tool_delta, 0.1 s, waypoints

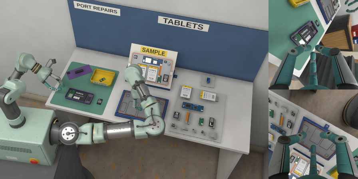R 60 1354 943, 26 96 -9, -91 27 32, 44, tips 0 -30 146, 26 15 146, -26 15 146. L -410 1401 1104, 75 60 -28, 56 -80 -21, 14, tips 0 15 147, 13 -7 146, -13 -8 147. Base. Camera 1499, 0 79 61, 100 0 0

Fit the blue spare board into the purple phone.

R500500501500500500501t500500500i500500500m500500500 L501501501500500500499i500500500m500500500 B485444525
